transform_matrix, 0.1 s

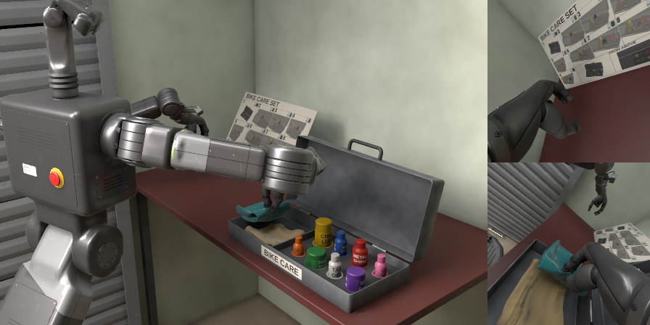R 419 -309 86, 7 18 -98, 34 92 20, 0, tips 14 37 124, 23 49 125, 7 52 125, -10 43 56, -22 41 51. L 629 121 152, 14 1 -99, -99 -7 -14, 46, tips 15 -17 124, 24 -77 125, 6 -77 125, -10 -40 66, -21 -39 60. Base. Camera -780 -1042 736, 77 53 -34, 56 -83 -2
right matrix: -0.939 0.337 0.068 0.419 0.344 0.921 0.185 -0.309 0.000 0.197 -0.980 0.086; gripper: 0.000; thumb: 0.014 0.037 0.124; index: 0.023 0.049 0.125; middle: 0.007 0.052 0.125; ring: -0.010 0.043 0.056; little: -0.022 0.041 0.051
left matrix: 0.074 -0.988 0.136 0.629 -0.997 -0.073 0.010 0.121 0.000 -0.136 -0.991 0.152; gripper: 0.046; thumb: 0.015 -0.017 0.124; index: 0.024 -0.077 0.125; middle: 0.006 -0.077 0.125; ring: -0.010 -0.040 0.066; little: -0.021 -0.039 0.060
base: 0.000 0.000 0.000

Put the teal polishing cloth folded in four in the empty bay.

right matrix: -0.939 0.336 0.079 0.411 0.345 0.914 0.215 -0.331 0.000 0.229 -0.973 0.080; thumb: 0.020 0.071 0.107; index: 0.019 0.032 0.117; middle: 0.004 0.034 0.115; little: -0.021 0.041 0.051
left matrix: 0.074 -0.988 0.136 0.630 -0.997 -0.073 0.009 0.122 0.001 -0.136 -0.991 0.152; thumb: 0.015 -0.016 0.124
